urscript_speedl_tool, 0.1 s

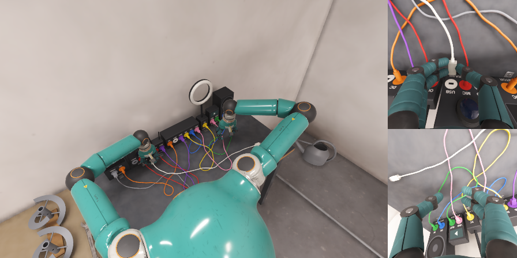R 129 850 761, -3 99 14, -99 0 -17, 34, tips 0 -26 146, 12 25 147, -12 25 146. L -288 921 654, -1 99 13, -84 6 -54, 11, tips 0 14 145, 12 -14 146, -12 -14 146. Base. Camera 994, -4 72 69, 100 6 0

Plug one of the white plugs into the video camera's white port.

speedl(in_tool([0.000, 0.000, 0.000, 0.00, 0.00, 0.00]), a=5) # right
rq_move(186) # right
set_thumb([0.000, 0.000, 0.000]) # right
set_index([0.000, 0.000, 0.000]) # right
set_middle([0.000, 0.000, 0.000]) # right
speedl(in_tool([-0.017, 0.002, 0.006, 0.00, 0.00, 0.00]), a=5) # left
rq_move(255) # left
set_thumb([0.000, 0.000, 0.000]) # left
set_index([0.000, 0.000, 0.000]) # left
set_middle([0.000, 0.000, 0.000]) # left
set_base([0.000, 0.000, 0.00])
